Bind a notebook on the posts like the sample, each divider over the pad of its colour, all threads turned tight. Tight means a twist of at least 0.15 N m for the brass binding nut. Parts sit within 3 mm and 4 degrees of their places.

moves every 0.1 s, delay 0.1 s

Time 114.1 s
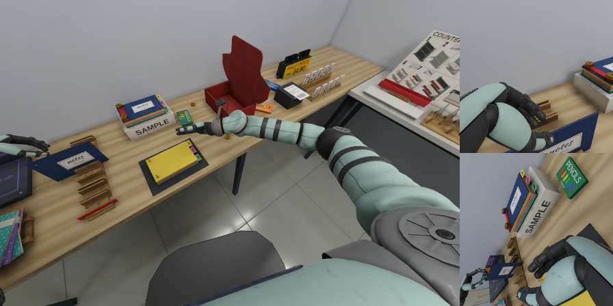C556 R463598338414478454454571553023t513522605i517557606m504558605e577579312 L365598315551580532559496419016t513475605i518446605m503447605e390598225

L501514500500501500500
L501515500
L501514499
L501514499
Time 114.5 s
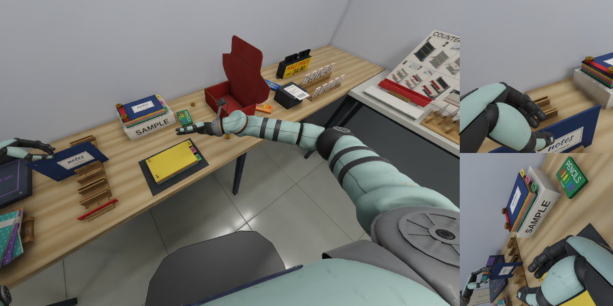C556 R463598338414478454454571553023t513522605i517557606m504558605e577579312 L365604315551580532558495419016t513475605i518446605m503447605e392600225

L501513499
L501507499
hold
hold
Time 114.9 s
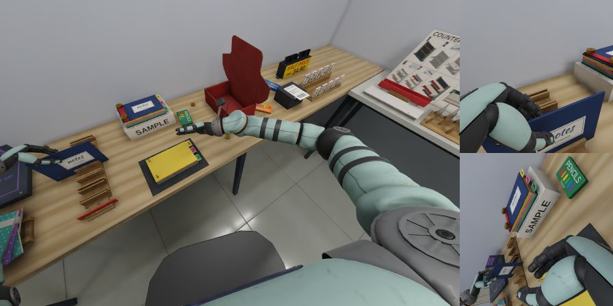C556 R463598338414478454454571553023t513522605i517557606m504558605e577579312 L365609315551580532558495419016t513475605i518446605m503447605e393602224

Lt500496500i500503500m500502500
Lt500494500i500505500m500504500
Lt500494500i500505500m500504500
Lt500494500i500505500m500505500
Lt500495500i500506500m500505500
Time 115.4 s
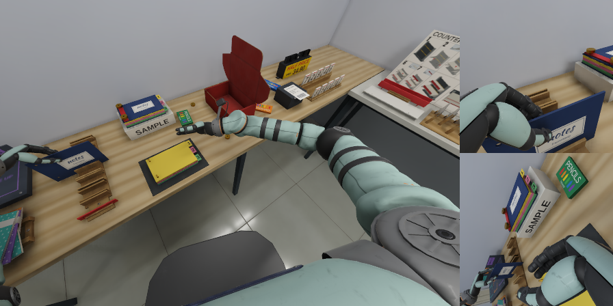C556 R463598338414478454454571553023t513522605i517557606m504558605e577579312 L365609315551580532558495419006t513469605i518451605m503451605e393602224

Lt500495500i500506500m500505500
Lt500495500i500506500m500505500
Lt500497499i500502499m501500500
Lt501491497i499505498m501501499
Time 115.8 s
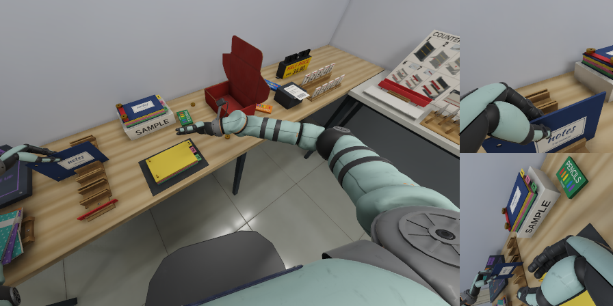C556 R463598338414478454454571553023t513522605i517557606m504558605e577579312 L365609315551580532558496419000t513468606i518455606m503455606e393602224

Lt501486494i499508496m501503498
Lt502482492i499509495m500504497
Li499508496
L501493499t502483493m500503498
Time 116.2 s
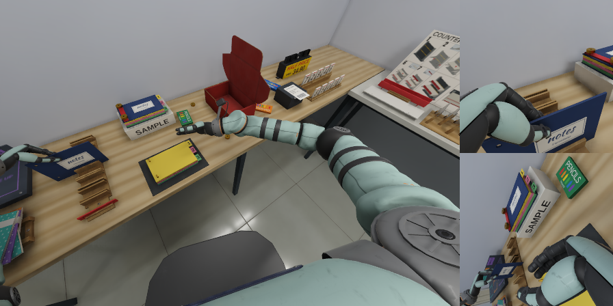C556 R463598338414478454454571553023t513522605i517557606m504558605e577579312 L365609315551580532558495419000t513466604i518456606m504455604e393602224

L501485499t502485494
L501475499i499511495e494491505
L501465499e490487507
L501456499e485481507
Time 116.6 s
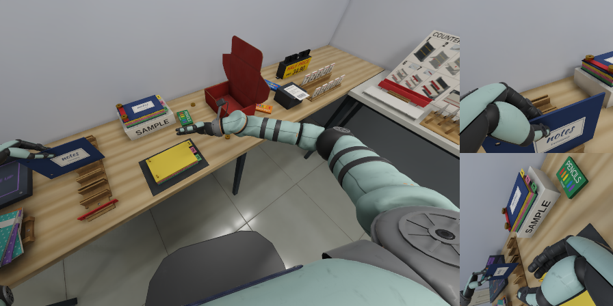C556 R463598338414478454454571553023t513522605i517557606m504558605e577579312 L365600315551580532558496419000t513466604i517455605m504455604e390598225

L502451499
L502448499
L505450500499500499500
L520465503494499495500e488475510
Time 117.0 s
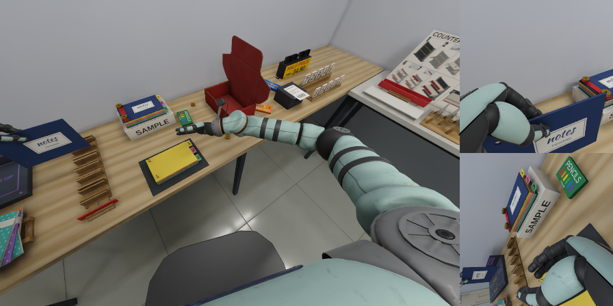C556 R463598338414478454454571553023t513522605i517557606m504558605e578579312 L367577315552580530558493419000t513466604i517455605m504455604e382586227

L537482506490499492500
L545495509488498490500
L548504509487498489500
L549507508486498489500e500491515
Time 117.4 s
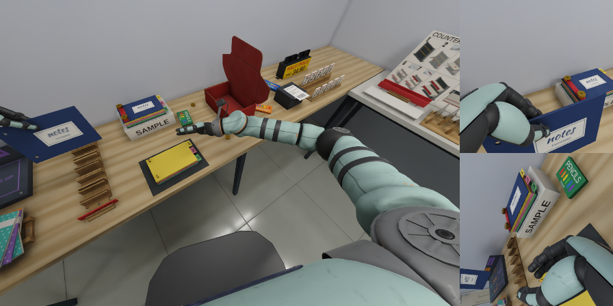C556 R463598338414478454454571553023t513522605i517557606m504558605e577579312 L387576319563576517558469425000t513466604i517455605m504455604e379578231

L549508508486498489500e502493519
L550508509487499489500e504493521
L550508509487499489500e506494522
L550508508486498488500e508495524
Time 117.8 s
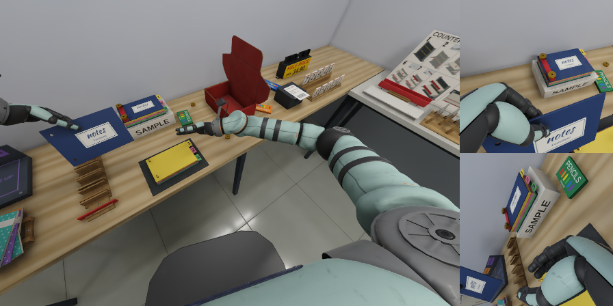C556 R463598338414478454454571553023t513522605i517557606m504558605e577579312 L406580322573568506554448434000t513466604i517455605m504455604e380575239

L549509508486498489500e510498525
L541507507489499491500
L530504505492499493500
L516501502
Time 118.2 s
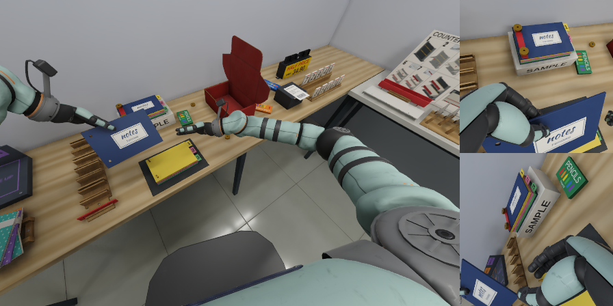C556 R463598338414478454453571553023t513522605i517557606m504558605e577579312 L424583325582558497547430446000t513466604i517455605m504455604e383573247

L506499499
L502498499500500499500
L500499499
Lt501486495m500504499
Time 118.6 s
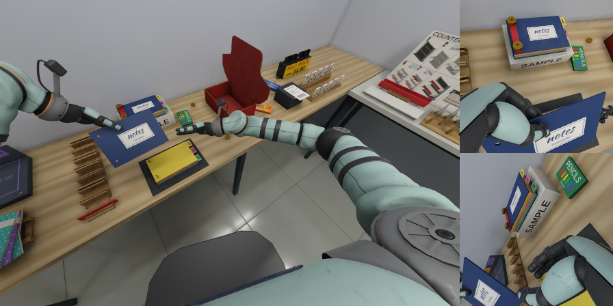C556 R463598338414478454454571553023t513522605i517557606m504558605e577579312 L425583325583556496546429447000t513466604i517455605m504455604e383574248

R500498499
R494496495500501500500 L501498499
R488494491499501499500
R486493490499501499500
